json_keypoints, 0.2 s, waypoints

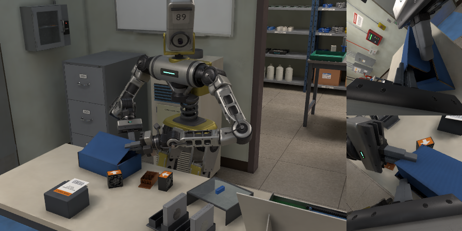R 382 23 103, 35 57 -74, 85 -52 0, 0. L 433 52 120, 55 -80 -22, -43 -4 -90, 5. Base. Camera 1406 1251 791, -69 -65 -32, -68 73 -1
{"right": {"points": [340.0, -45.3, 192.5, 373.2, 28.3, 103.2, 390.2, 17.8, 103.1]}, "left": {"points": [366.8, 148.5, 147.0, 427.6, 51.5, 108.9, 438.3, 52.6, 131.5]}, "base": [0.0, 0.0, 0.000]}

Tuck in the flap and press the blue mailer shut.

{"right": {"points": [336.8, -46.4, 188.9, 371.2, 26.8, 99.6, 388.3, 15.8, 99.6]}, "left": {"points": [358.0, 146.9, 131.5, 422.0, 49.7, 100.7, 428.9, 50.3, 119.4]}, "base": [-0.1, 0.0, -0.001]}
